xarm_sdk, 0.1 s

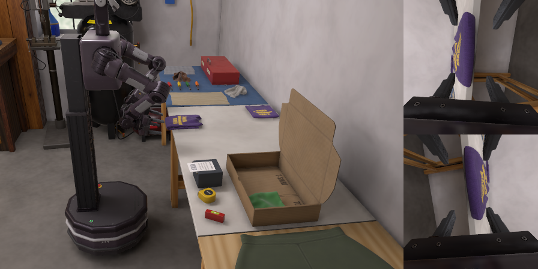R 348 -49 9, 95 21 -25, 25 1 97, 63. L 345 63 8, 96 -15 -25, -26 -1 -97, 63. Base. Camera 277 -1990 902, 14 89 -43, 99 -14 4
right.set_servo_cartesian([347.6, -48.8, 9.3, 104.5, -2.4, 101.6])
right.set_gripper_position(483)
left.set_servo_cartesian([345.2, 62.7, 8.5, -104.7, -2.6, -98.1])
left.set_gripper_position(483)
base.move(0.0, 0.0, 0.0)

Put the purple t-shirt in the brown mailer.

right.set_servo_cartesian([351.6, -48.4, 8.7, 104.5, -2.4, 101.6])
left.set_servo_cartesian([349.1, 63.2, 7.9, -104.7, -2.6, -98.1])
